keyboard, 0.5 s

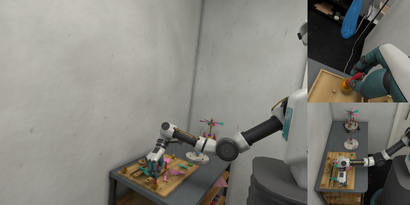R 54 465 846, 7 99 -14, -66 -6 -75, 4, tips 16 36 124, 24 56 126, 6 55 126, -10 43 56, -22 42 51. Base. Camera 545, 1 12 99, 100 -9 0

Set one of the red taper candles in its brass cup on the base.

> f15 x4 thumb 0 6 -3 index 0 -4 -1 middle 0 -3 -2
